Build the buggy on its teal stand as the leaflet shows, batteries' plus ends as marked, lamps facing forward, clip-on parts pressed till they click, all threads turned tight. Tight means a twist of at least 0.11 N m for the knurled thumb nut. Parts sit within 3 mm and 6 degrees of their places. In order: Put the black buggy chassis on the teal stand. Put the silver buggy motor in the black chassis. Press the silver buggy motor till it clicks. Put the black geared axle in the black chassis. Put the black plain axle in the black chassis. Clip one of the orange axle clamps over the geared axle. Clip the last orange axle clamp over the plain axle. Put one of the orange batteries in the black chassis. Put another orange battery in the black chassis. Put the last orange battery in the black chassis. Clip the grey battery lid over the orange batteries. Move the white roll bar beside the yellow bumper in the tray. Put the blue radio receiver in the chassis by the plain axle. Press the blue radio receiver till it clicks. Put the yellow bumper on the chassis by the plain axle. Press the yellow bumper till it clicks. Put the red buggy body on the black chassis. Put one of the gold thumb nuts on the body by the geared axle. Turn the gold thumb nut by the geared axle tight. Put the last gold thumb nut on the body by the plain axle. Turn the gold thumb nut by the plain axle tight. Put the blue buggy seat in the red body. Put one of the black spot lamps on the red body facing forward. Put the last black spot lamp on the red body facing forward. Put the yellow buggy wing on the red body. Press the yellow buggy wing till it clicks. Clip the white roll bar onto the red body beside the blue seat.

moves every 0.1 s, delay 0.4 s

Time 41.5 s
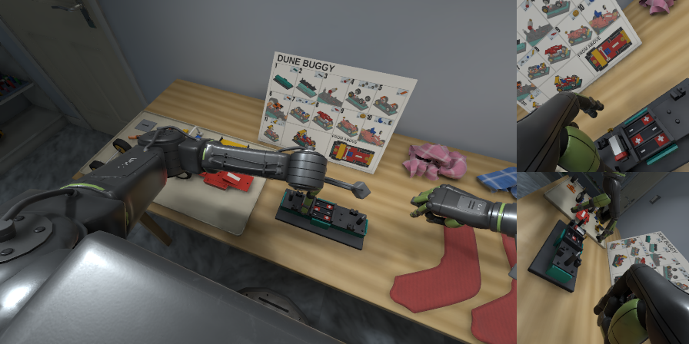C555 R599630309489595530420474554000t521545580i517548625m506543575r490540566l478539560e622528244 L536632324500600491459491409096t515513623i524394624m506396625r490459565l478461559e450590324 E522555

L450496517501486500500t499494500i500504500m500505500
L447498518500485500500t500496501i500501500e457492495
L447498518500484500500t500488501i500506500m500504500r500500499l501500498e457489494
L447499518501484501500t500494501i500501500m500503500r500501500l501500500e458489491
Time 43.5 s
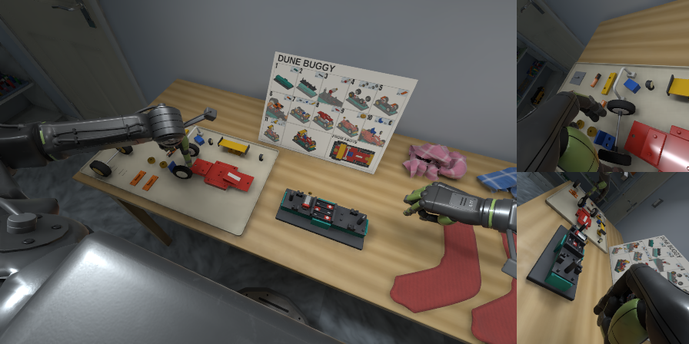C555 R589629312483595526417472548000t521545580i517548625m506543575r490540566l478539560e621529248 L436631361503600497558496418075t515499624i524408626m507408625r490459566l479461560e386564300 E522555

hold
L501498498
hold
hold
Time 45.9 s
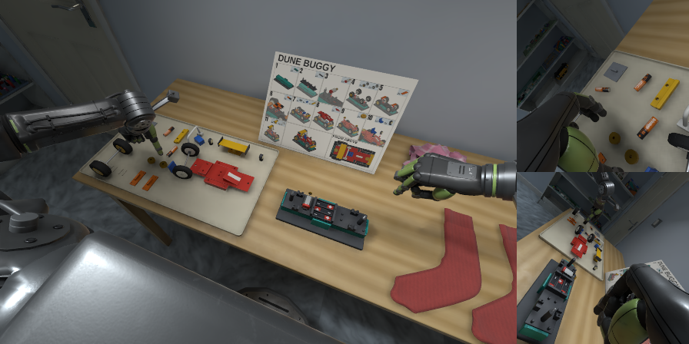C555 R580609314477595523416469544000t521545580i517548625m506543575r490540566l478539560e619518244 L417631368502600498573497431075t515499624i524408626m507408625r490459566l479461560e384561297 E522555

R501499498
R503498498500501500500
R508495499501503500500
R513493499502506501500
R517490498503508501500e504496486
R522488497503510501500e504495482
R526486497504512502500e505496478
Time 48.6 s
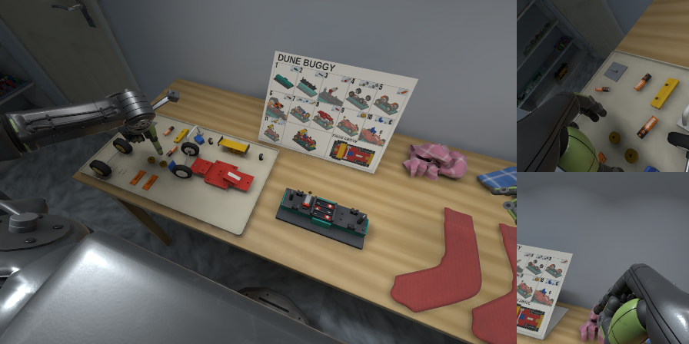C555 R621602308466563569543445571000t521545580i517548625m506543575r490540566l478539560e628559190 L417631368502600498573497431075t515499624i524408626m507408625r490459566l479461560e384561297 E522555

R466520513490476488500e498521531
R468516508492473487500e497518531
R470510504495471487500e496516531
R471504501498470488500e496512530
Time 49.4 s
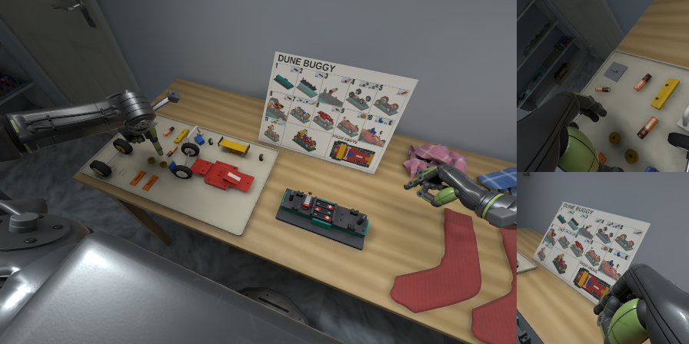C555 R593620322452585524488467594000t521545580i517548625m506543575r490540566l478539560e626582215 L417631368502600498573497431075t515499624i524408626m507408625r490459566l479461560e384561297 E522555

R479489494507472496500e495501525
R482487494508474497500
R485487493508476498500
R488488494507479499500
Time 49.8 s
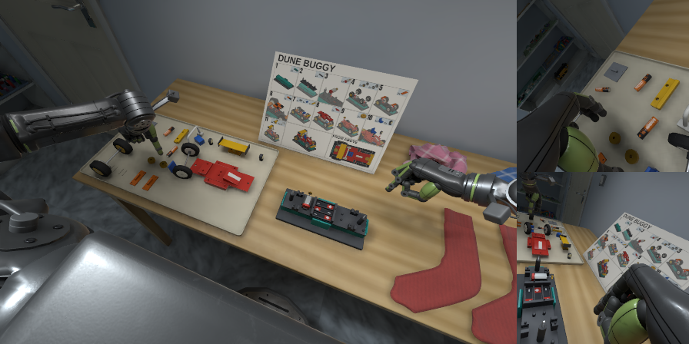C555 R581619320456589507444466576000t521545580i517548625m506543575r490540566l478539560e623584227 L417631368502600498573497431075t515499624i524408626m507408625r490459566l479461560e384561297 E522555

R490489495506482500500
R492490495506485501500e497497514
R494492495505488501500
R496494496504491500500
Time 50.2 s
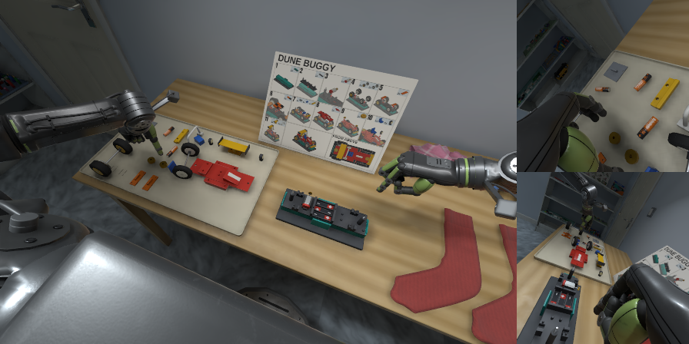C555 R574614317458591501420462546000t521545580i517548625m506543575r490540566l478539560e621584235 L417631368502600498573497431075t515499624i524408626m507408625r490459566l479461560e384561297 E522555

R497495497502494500500
hold
hold
hold
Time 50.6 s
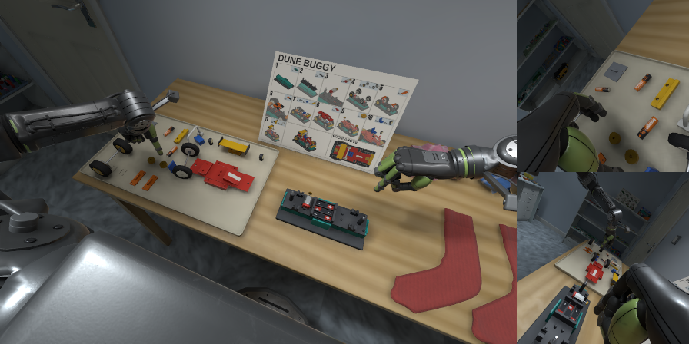C555 R570610315457590500412458523000t521545580i517548625m506543575r490540566l478539560e620584240 L417631368502600498573497431075t515499624i524408626m507408625r490459566l479461560e384560296 E522555

R489506502 L491495502501497500500
R476513506501500501500 L479493507501493501500
R466521510 L466495512500490501500
R461526512 L458498514500488501500
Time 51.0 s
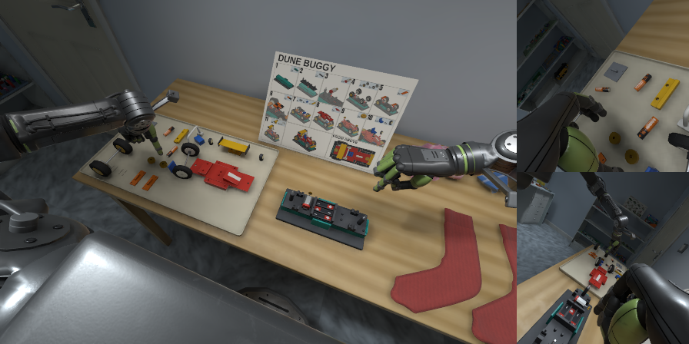C555 R570609315457590499412458521000t521545580i517548625m506543575r490540566l478539560e620583241 L417631368502600498573497431075t515499624i524408626m507408625r490459566l479461560e384560296 E522555

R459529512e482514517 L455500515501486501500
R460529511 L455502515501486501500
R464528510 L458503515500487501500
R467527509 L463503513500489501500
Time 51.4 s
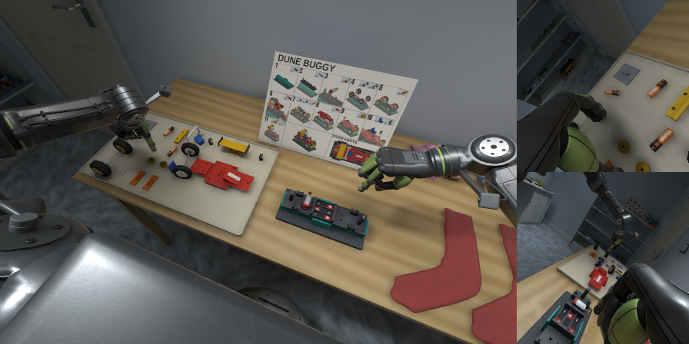C555 R557618320457590500412458520000t521545580i517548625m506543575r490540566l478539560e614589246 L404630373501600498581498442075t515499624i524408626m507408625r490459566l479461560e383559296 E522555

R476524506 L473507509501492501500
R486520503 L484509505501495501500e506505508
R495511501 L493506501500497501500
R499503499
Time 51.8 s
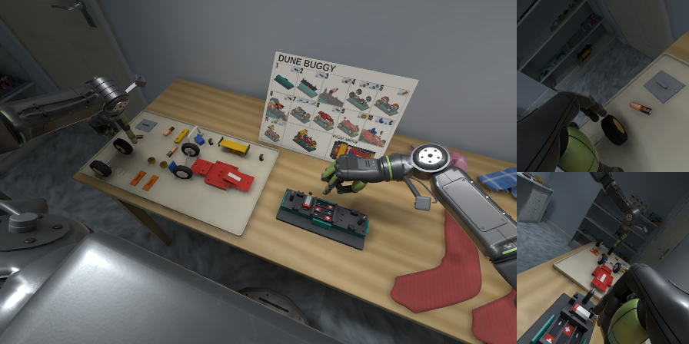C555 R543629324457590499412458521000t521545580i517548625m506543575r490540566l478539560e606596252 L388632379501600498590498457075t515499624i524408626m507408625r490459566l479461560e386562298 E522555

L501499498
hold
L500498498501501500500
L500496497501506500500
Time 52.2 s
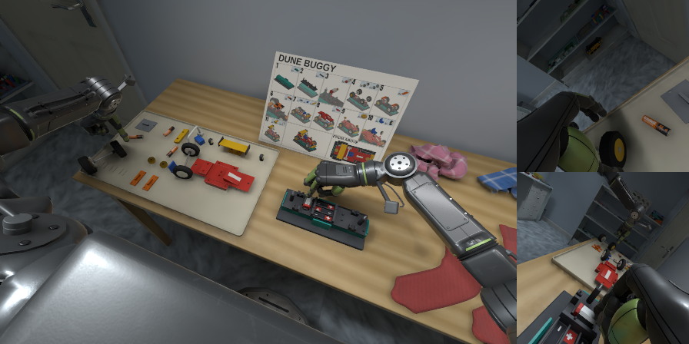C555 R537637326456590500412457521000t521545580i517548625m506543575r490540566l478539560e602598253 L382635381500600498593499463075t515499624i524408626m507408625r490459566l479461560e387563300 E522555

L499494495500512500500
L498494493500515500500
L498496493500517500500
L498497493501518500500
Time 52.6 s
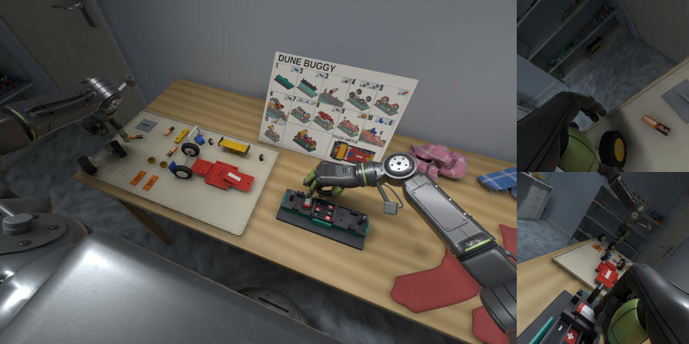C555 R537637326457590500412457521000t521545580i517548625m506543575r490540566l478539560e602598253 L382635381500600499592500462075t515499624i524408626m507408625r490459566l479461560e386562299 E522555

L498498493501517499500
L499501494500515499500
L499504495500511500500
L500503497500506500500
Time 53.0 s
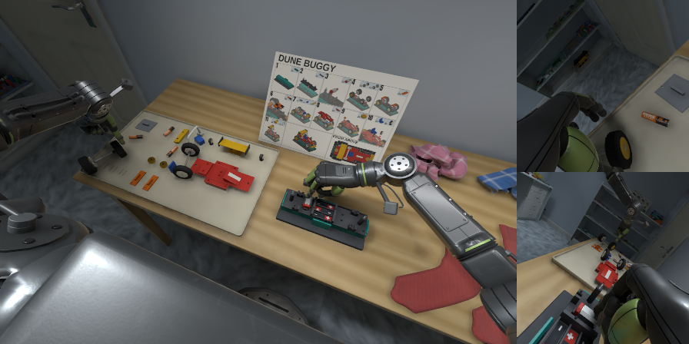C555 R537637326456590500412457521000t521545580i517548625m506543575r490540566l478539560e602598254 L381634379500600499581500441075t515499624i524408626m507408625r490459566l479461560e382557293 E522555

hold
hold
hold
hold
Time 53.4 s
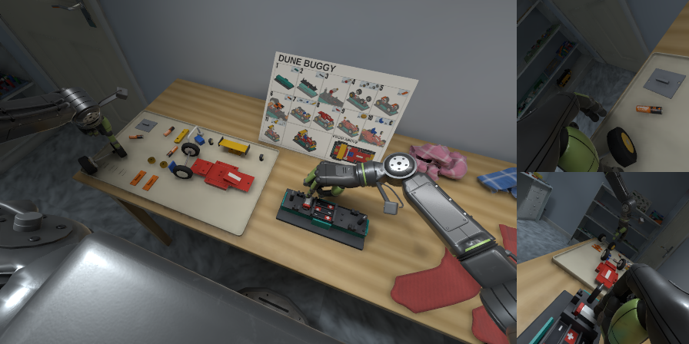C555 R537637326457590500412457521000t521545580i517548625m506543575r490540566l478539560e602598254 L380635377500600499568499426075t515499624i524408626m507408625r490459566l479461560e380554290 E522555

hold
hold
L500497499
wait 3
R501498497
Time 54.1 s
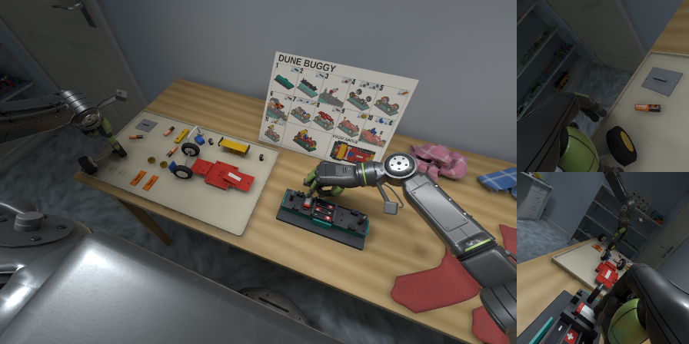C555 R537637326457590500412457521000t521545580i517548625m506543575r490540566l478539560e602598254 L380635377500600499568499426075t515499624i524408626m507408625r490459566l479461560e380553290 E522555

R501498495
R501498494500500501500
R501499494
R501501496
R501504498 L501500498
